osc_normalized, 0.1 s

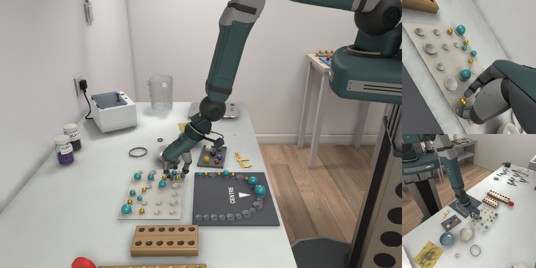R 543 295 22, 6 -9 -99, 78 62 -1, 9, tips 15 29 124, 15 64 125, 6 43 74. Camera 172 1036 570, 33 -83 -44, -93 -36 -1

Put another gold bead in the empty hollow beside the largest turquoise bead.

[0.000, 0.000, 0.000, 0.000, 0.000, 0.000, 0.83, 0.001, 0.013, 0.000, 0.000, -0.012, 0.000, 0.000, 0.000, 0.000]
